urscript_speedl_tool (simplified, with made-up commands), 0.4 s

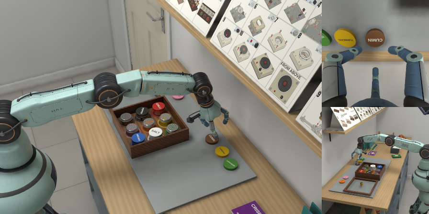R 176 1111 1246, 27 96 13, 9 -16 98, 70, tips 0 -43 147, 37 21 146, -37 22 147. Base. Camera 2052, -3 62 78, 100 5 0

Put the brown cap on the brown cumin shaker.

speedl(in_tool([0.020, -0.012, 0.100, 0.00, 0.00, 0.00]), a=5)
rq_move(129)
set_thumb([0.000, 0.000, 0.000])
set_index([0.000, 0.000, 0.000])
set_middle([0.000, 0.000, 0.000])
set_base([0.000, 0.000, 0.000])
